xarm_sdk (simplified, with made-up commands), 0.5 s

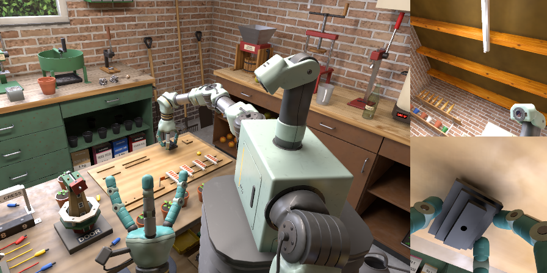R 302 -752 47, 0 0 -100, 82 57 0, 47, tips 0 -48 147, 18 15 148, -18 14 147. L 340 115 475, 5 -56 82, -6 82 57, 142, tips 0 82 147, 71 -41 147, -71 -41 147. Base. Camera 304 562 813, -13 -87 -48, -99 12 5
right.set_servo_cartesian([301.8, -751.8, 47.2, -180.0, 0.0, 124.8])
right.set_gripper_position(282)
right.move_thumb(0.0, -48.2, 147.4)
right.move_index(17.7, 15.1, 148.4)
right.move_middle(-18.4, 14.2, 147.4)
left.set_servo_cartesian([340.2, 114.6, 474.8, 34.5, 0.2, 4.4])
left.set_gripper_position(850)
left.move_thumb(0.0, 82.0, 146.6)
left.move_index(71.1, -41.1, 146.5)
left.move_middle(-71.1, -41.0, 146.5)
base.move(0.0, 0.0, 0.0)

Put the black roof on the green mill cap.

right.set_servo_cartesian([369.4, -631.8, 117.2, -179.9, 0.1, 124.8])
right.set_gripper_position(193)
right.move_thumb(0.0, -33.7, 143.7)
right.move_index(16.9, 6.6, 147.1)
right.move_middle(-14.8, 0.4, 143.5)
left.set_servo_cartesian([339.9, 115.6, 474.6, 34.5, 0.1, 4.5])
base.move(0.0, 0.1, 0.0)
